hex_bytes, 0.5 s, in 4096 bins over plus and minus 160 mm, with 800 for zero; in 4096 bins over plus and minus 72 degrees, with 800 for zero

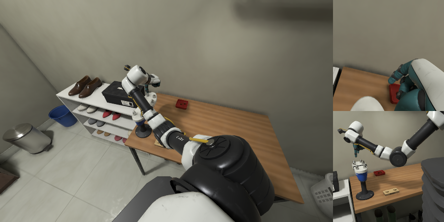R -93 429 634, -5 96 27, 60 -19 78, 46, tips 15 5 124, 15 88 125, 6 44 73, -10 42 64, -22 39 59. Base. Head -47 45. Camera 687, 1 72 70, 100 -1 0

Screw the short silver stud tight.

5DC96B6A17188E56408348008008008008008008008008008007F480A800800800800800800800800
